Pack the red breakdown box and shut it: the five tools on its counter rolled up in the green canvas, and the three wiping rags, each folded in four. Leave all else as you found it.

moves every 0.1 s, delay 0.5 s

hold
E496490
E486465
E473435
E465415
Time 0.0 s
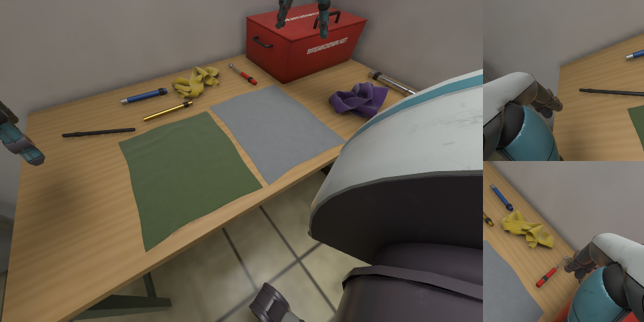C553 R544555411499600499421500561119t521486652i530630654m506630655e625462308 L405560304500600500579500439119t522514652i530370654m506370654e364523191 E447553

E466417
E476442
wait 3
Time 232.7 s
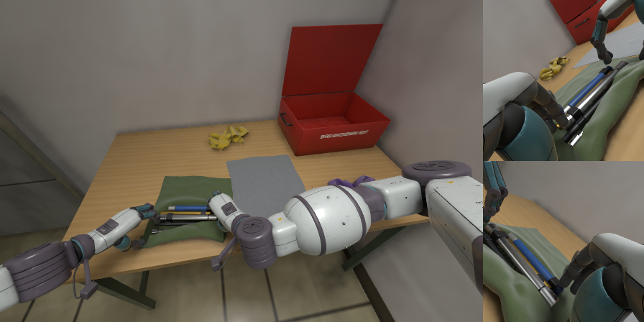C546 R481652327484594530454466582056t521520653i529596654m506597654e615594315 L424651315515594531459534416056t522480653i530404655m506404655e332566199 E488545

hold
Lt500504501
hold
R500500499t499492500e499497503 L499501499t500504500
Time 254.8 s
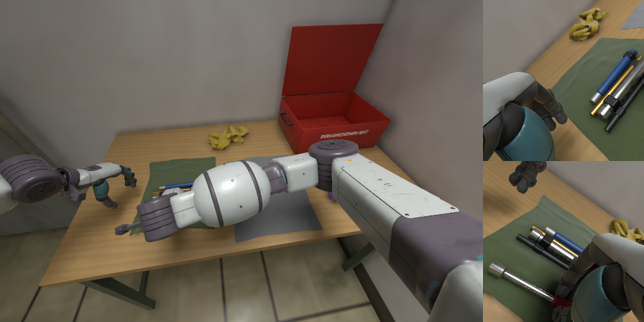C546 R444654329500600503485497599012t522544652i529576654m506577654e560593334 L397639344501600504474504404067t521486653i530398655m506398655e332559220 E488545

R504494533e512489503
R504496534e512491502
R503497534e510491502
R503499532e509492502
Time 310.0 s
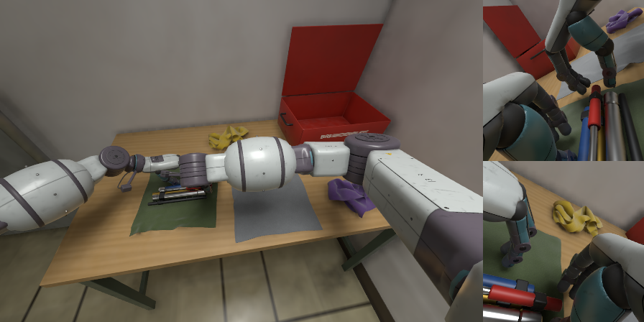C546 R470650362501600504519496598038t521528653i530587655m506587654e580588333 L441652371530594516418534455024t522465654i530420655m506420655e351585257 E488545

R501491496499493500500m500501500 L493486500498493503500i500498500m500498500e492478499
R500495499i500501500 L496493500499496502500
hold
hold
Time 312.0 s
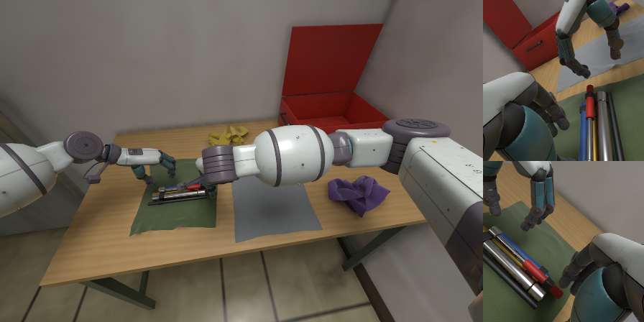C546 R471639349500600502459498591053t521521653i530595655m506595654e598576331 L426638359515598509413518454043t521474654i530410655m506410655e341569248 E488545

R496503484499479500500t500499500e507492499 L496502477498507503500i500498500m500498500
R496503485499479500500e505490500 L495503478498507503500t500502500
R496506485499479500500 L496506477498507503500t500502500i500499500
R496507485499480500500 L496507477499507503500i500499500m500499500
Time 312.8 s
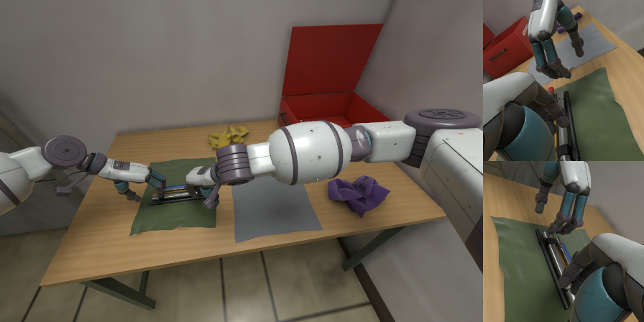C546 R468639336499600502416498554055t521520653i530596655m506596654e606569330 L420638340507600502404507472052t521478654i530405655m506405655e337564239 E488545

R495510487499481499500e488488507 L500510480499505502500
R496508489499485500500e489490506 L500508484499504501500
R497506493499490500500 L501506489
R499503497 L500502495500501501500
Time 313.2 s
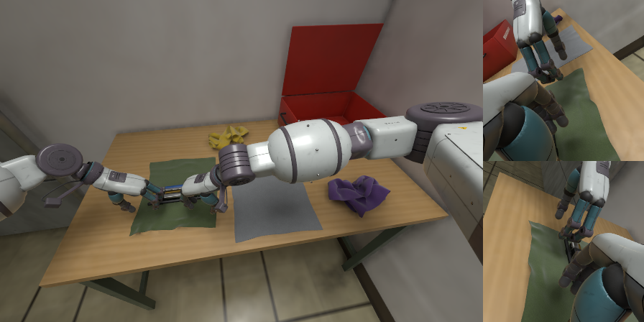C546 R466642330500600501404499528056t521520653i530596655m506597654e605565331 L418641331503600501402503480054t521479654i530405655m506404655e336564234 E488545

hold
hold
hold
R500503501500501500500 L500503501500499500500
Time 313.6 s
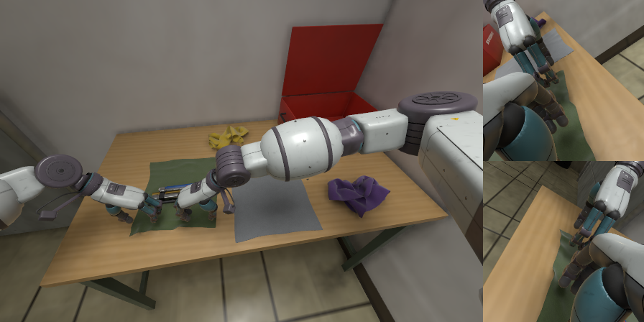C546 R464646324500600501400500503056t521520653i530596655m506597654e601561333 L418645323501600500401501487056t521480654i530404655m506404655e335564231 E488545

R500506502500502500500 L500506501500497500500
R501510503500503499500 L500510501499496500500
R501512504500503499500 L500511501500495500500
R501514504500504500500 L500513501500494500500
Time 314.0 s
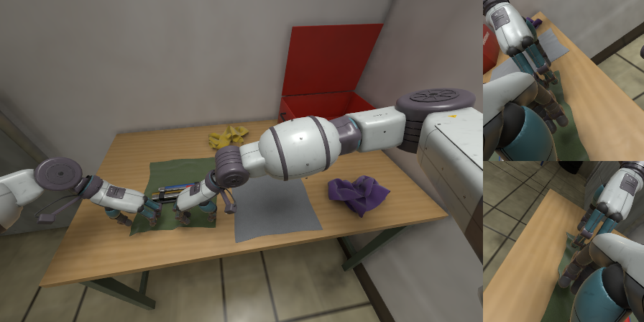C546 R464647323500600500400500499056t521520653i530596655m506597654e600561334 L418646321500600500401500488056t521480654i530404655m506404655e335564230 E488545

R501513504500504500500 L500513500500494500500
R502510502 L500510500e500499500
R501507501 L500506500
R500505500 L500504501
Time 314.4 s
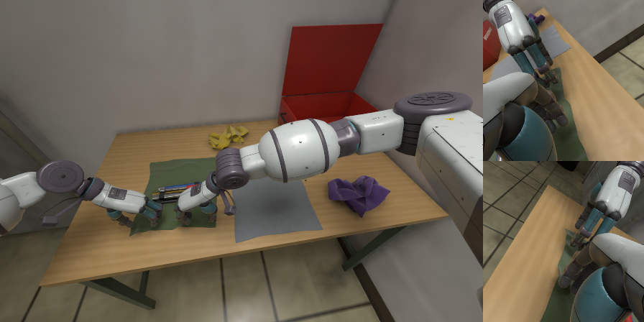C546 R464649324501600500400501501056t521520653i530596655m506597654e600562334 L418649322500600499401500484056t521480654i530404655m506404655e335565230 E488545

R500505500 L500505500
R500504500 L499505500
R500504500
L499504500500500501500
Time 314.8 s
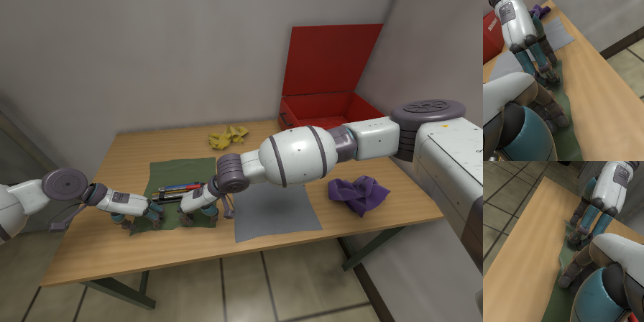C546 R465654325501600500400501506056t521520653i530596655m506597654e600566333 L418653322500600499402500478056t521480654i530404655m506404655e335566230 E488545

Rt501499500 Li500499500
hold
hold
R499504500t501501500 L500504500t500498500i500501500m500501500
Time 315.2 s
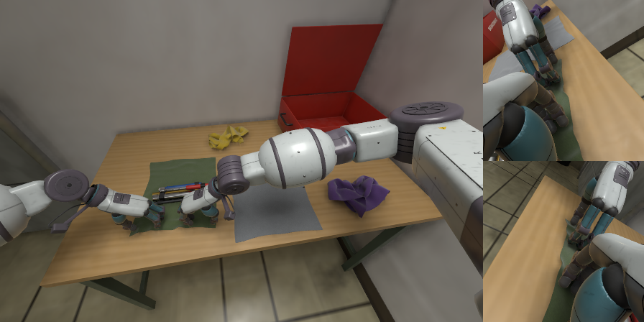C546 R465656326501600500400501506056t521520653i530596655m506597654e600567333 L418654322500600500402500478056t521480654i530404655m506404655e335566230 E488545

R498504500t501509500i500495500m500497500 L502504500t501491499i500505499m500503499
R497504501t502519498i500488499m500494499 L503504501t501482497i500511499m500506499
R497504501t502529494i500482497m500490498 L502504501t502472494i500517497m500509498
R497504501t502527493i500481496m500489498 L502503501t502474494i500518497m500510498
R498503500t501518495i500484496m500490498 L501503501t501482495i500517497m500510498
R498503500t500506499i500488498m500493499 L502502501t500493498m500507499
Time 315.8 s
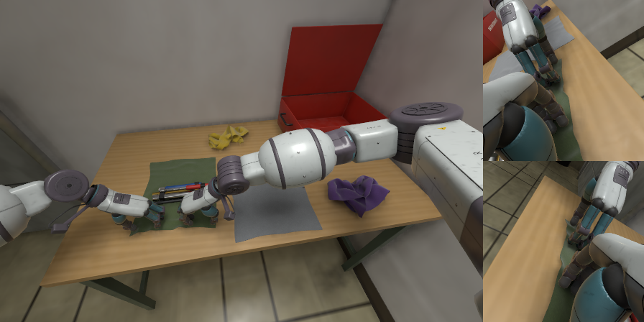C546 R464656326500600500400500506056t521519653i530595654m506597654e600568333 L418654322500600500402500478054t521480653i530405654m506404655e335566230 E488545

R498501500t500498502i500496500m500496500 L503501501t499502502i500504500m500504501
R497501501t499494503i500501501m500498501 L503501500t499506503i500500501m500502501
R497501501t499493503i500503502 L503501500t499507503m500501501
R497501500t499493503i500504502m500499501 L503502501t500506503i500498502m500501501
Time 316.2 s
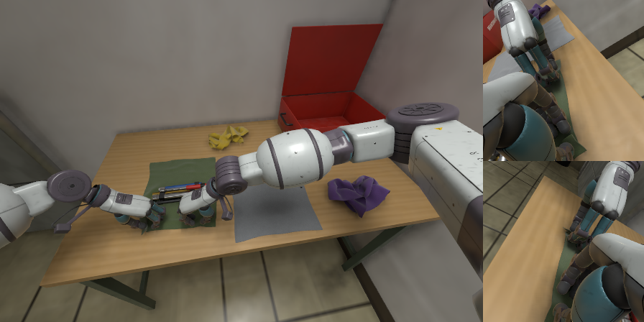C546 R463656326500600500400500506012t523550647i530580652m506585652e598568333 L419655322500600500402500478012t523451648i530420652m506415652e335567231 E488545

R497501500 L503502501t500505502i500497502
R497502500m500499501 L503502501
R497502501t500500501i500502502 L503503501t500501501i500498501m500501501
R496502500t500506499i500497500m500497500 L503503501t500496499i500501500m500502500
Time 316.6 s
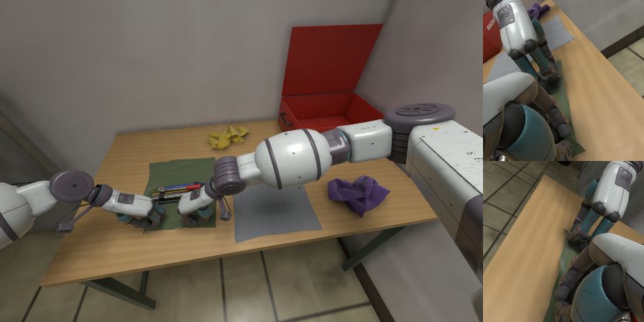C546 R462656326501600500400501505006t523549649i530572651m506579652e597568333 L420655323499600500402499478007t522451649i530426652m506421652e336567232 E488545

R496503500t501513496i500493498m500495499 L503503501t501491498i500504499m500503499
R496503500t502518494i500490497m500493498 L503503501t502482494i500509497m500506498
R497502501t502515494i500491497m500494498 L503503501t502482493i500510496m500506498
R497502500t502513495i500491497m500495499 L503502501t502483493i499511496m500506498
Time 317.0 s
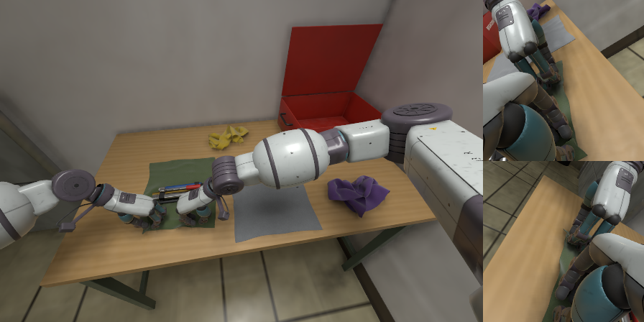C546 R461656326501600500400501506010t522544651i530573652m506578653e596569334 L421655323499600500402499478011t522456651i530427653m506422653e336567233 E488545

R497502500t502513495i499491497m500496500 L504502500t502483493
R497502500t503514495i499490497m500497500 L504503500m500503500
R497502501t503515494i499489496m500497499 L504503501t503483494i500513496
R497503501t504516494i500488496m500497499 L503503501m501503500
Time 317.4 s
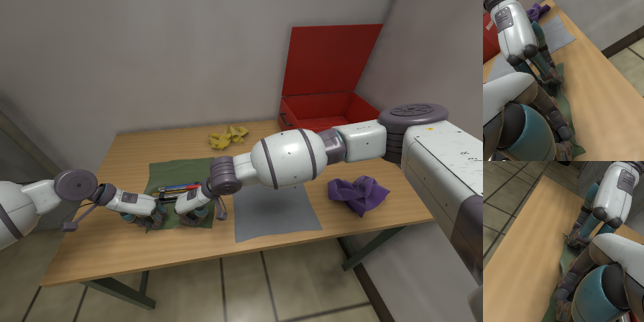C546 R459656326501600500400501505000t522555648i530567651m506572652e595569334 L422655323499600500402499478000t522449650i530430652m506428652e336567233 E488545

R497503501i500487495e495498502 L503503501t503482493i500514495
Lt503481492i500515495m500504499
Rt504517493i499487495m501497500
R499503500 Lt503480492
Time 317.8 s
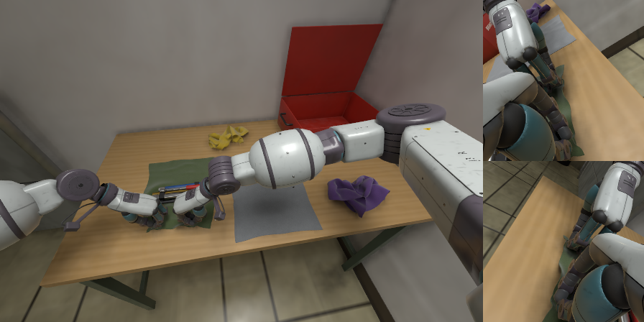C546 R458656326501600500400501505000t521555649i530567652m506567651e594569335 L424655324499600500402499478000t521448649i529430652m506432651e336568234 E488545

Rm500497499 Li498515494m500503499
Rt504518493i499486495 Lt503480492i498515494
Rt504518492 Lm501504499
Rt504519492m500498499 Lt504480492i500516494
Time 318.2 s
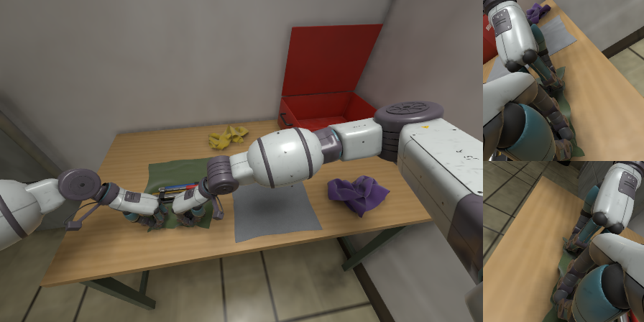C546 R458656326501600500400501506000t521555649i531566652m506566651e593568335 L424655324499600500402499478000t522448650i530431653m506434652e337568235 E488545

R500502500i499486494m500497499 L500502501t504479491
R500499500 L500499501i499517493
R500496500t504520492 L500496500m500505498
R500493500i498485494m501497499 L501493500
R500491500t501492503i499503501m500504503 L501492500
R500491500t501496503i499499501m500500503 L500492500
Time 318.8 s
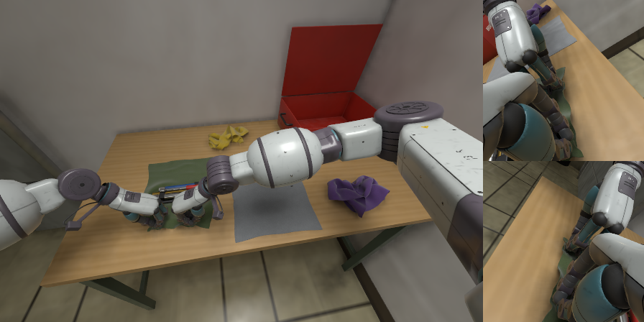C546 R457656326501600500400501506000t521555650i530565653m506564651e592568336 L424655324499600500402499478000t521447651i530431654m506434652e336568235 E488545

R500493500t501498502i500497501m500499502 L500494500
Rt501500501m500498500
Rt502510497i500492497m500496498
Rt501504499i500497499m500499500 L500500500
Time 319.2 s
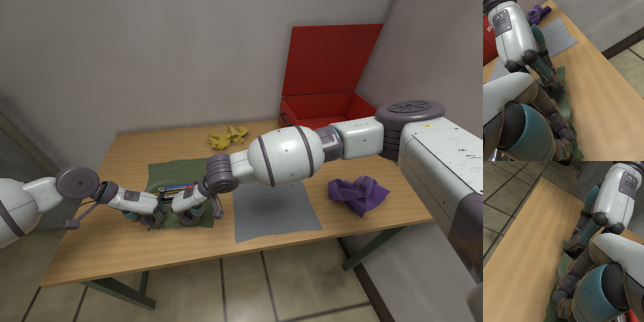C546 R458654326501600500400501506000t521556650i530567654m506564652e593568335 L425653324499600500402499478000t521447650i529431654m506435652e337567234 E488545

Rt501503499
hold
R500500500t501502500
hold
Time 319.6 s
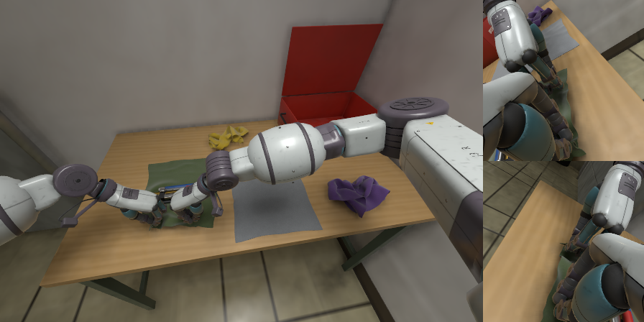C546 R458652326501600500400501506000t521552653i530565655m506563654e593566335 L425651324499600500402499478000t521447650i529431654m506435652e336567234 E488545

Ri500498499
Rt501502499
Rm500501500
Rm500500499
Rt501503499i500497499
hold
Rt501504499
Ri499496499
hold
Rt501503499i500497499
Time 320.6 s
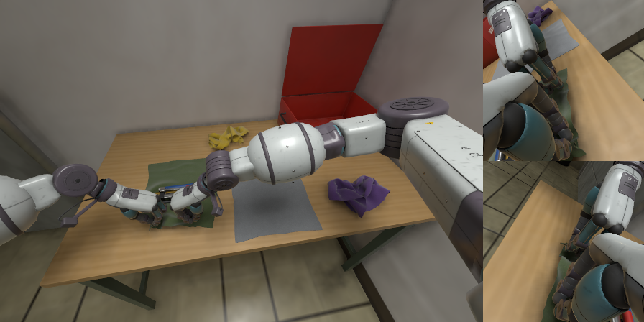C546 R458652326501600500400501505000t521552653i530566655m506564654e593566335 L425651324499600500402499478000t521447650i529431654m506435652e336567234 E488545

Ri500497499
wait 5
Rt500502499i500498499 L498500500
R501500500t500501499 L496499499
Rt500497500i500503500m500504501 L494499499
R501500499i500502500m500503501 L494499499
R501500499t501494501i500505500m500506501 L494499499
R501500500500500501500t501497500i500502500m500502500 L494499499
R501500500t501496500i500504500m500505500 L494499499
R502500500t500499500i500501500m500501500 L494500499
Rt500496500i500504500m500504500 L494499499
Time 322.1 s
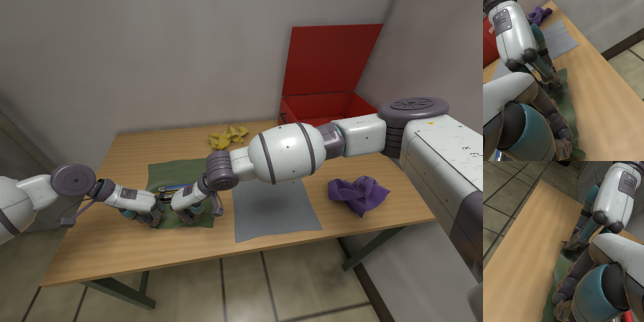C546 R458652326501600500400501505000t520550653i530566655m506565654e593566335 L423650324499600500402499478000t521447650i529431654m506435652e336566233 E488545

Rt500499500i500501500m500502500 L494499499
R500500500t500496500i500504500m500505500 L494499499
R501500500t500499500i500501500m500501500 L495500499
Rt500496500i500504500m500504500
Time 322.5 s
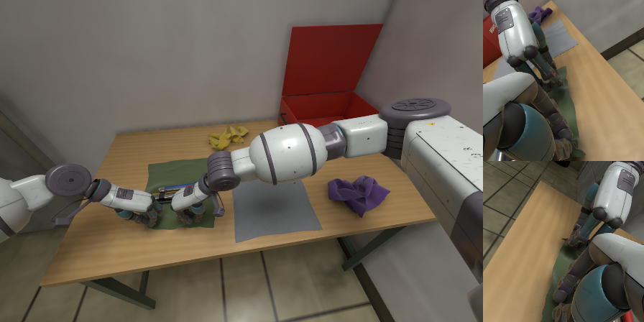C546 R458652326500600500400500506004t521546653i530570655m506570655e594566335 L421650323499600500402499478000t521447650i529431654m506435652e335566232 E488545

R501500499t500499500i500501500m500501500 L499499500
R501500499t500496500i500504500m500504500
R501500500500500501500t500499500i500501500m500501500
R501500500t500495500i500504500m500504500
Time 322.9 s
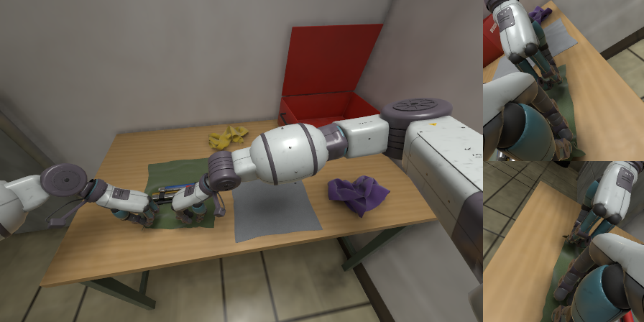C546 R459652326500600500400500505010t521543653i530573655m506574655e595566335 L419650323499600500402499478000t521447650i529431654m506435652e335566230 E488545

R501500500t500499500i500501500m500501500
R501500500t500496500i500504500m500504500
R501500500t500499500i500501500m500501500
R501500500t500496500i500504500m500504500
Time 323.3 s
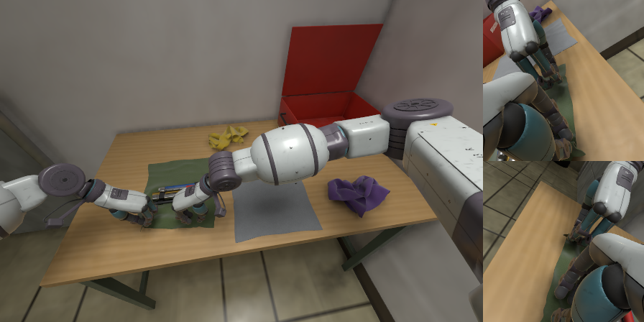C546 R459652325500600500400500505016t521540653i530576655m506577655e595566335 L418649323499600500402499478000t521447650i529431654m506435652e335565230 E488545

R502500500t501499500i500501500m500501500
Rt501496500i500504500m500504500
Rt500499500i500501500m500501500
R501500500500500501500t500496500i500504500m500504500
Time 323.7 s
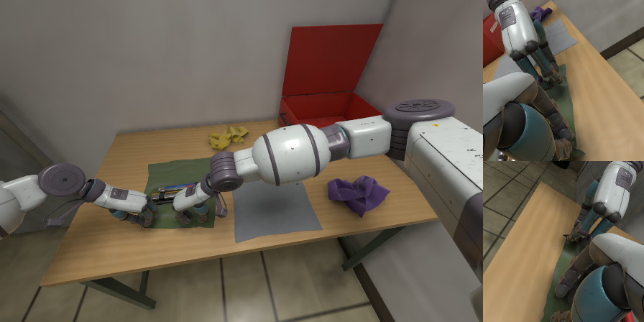C546 R459652326499600500400499505022t521537653i530579655m506580655e596567334 L418649323499600500402499478000t521447650i529431654m506435652e335565230 E488545

Rt500499500i500501500m500501500
R502500500t500495500i500504500m500504500
Rt500493500i500507500m500506500
Rt500490500i500510500m500509500
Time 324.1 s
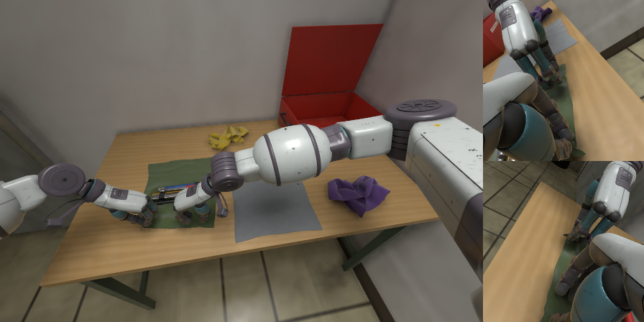C546 R460652326499600500400499505029t521534653i530582655m506583655e597567334 L418649323499600500402499478000t521447650i529431654m506435652e335565230 E488545

Rt500489500i500511500m500510500
Rt500489500i499510500m500511500
Rt500491500i499508500m500508500
Rm500505500
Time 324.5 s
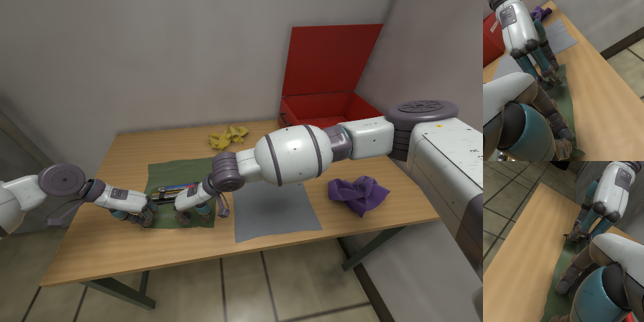C546 R460652325498600500400498505035t521531653i530586655m506586655e597567334 L418649323499600500402499478000t521447650i529431654m506435652e335565230 E488545

Ri500502500
hold
hold
hold
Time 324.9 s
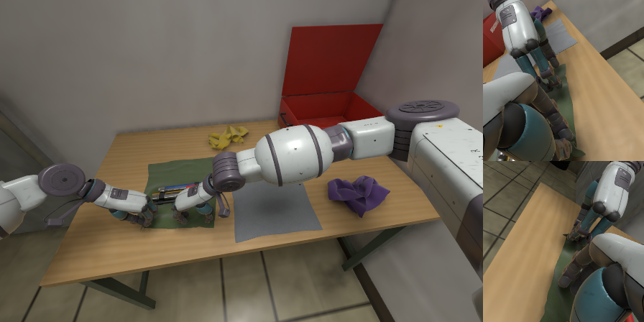C546 R460652326498600500400498505060t521518653i530599655m506598655e598567334 L418650323499600500402499478000t521447650i529431654m506435652e335565230 E488545

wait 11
R501501499
R501503499
R502506499
R502508499
R502507499
R501505500
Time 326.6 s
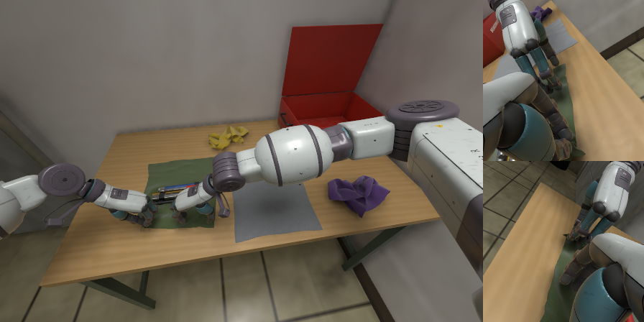C546 R460652325498600500400498505070t521513653i530603655m505603655e598567334 L418650323499600500402499478000t521447650i529431654m506435652e335565230 E488545

R500504500
R500505500
R500504500
R500503500
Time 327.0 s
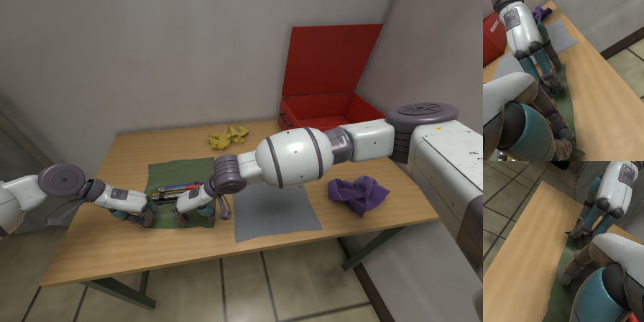C546 R461654325498600500400498505070t521513653i530603655m505603655e598568333 L418650323499600500402499478000t521447650i529431654m506435652e335565230 E488545

hold
hold
R500503501500500501500
hold
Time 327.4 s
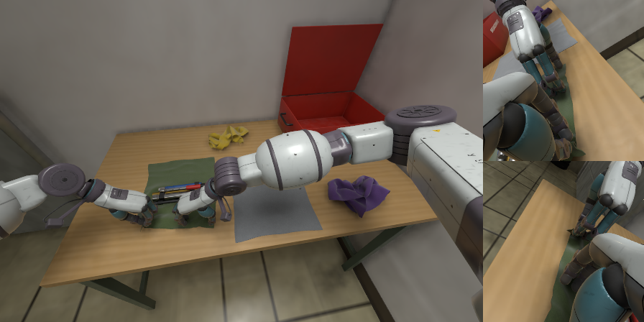C546 R461655325498600500400498505070t521512653i530603655m505603655e598569333 L418649323499600500402499478000t521447650i529431654m506435652e335565230 E488545

Rt501501501
R501503500
hold
Rt501500500
R499503501t501508499i500495499m500497499
R498504501t501519498i500488499m500493499
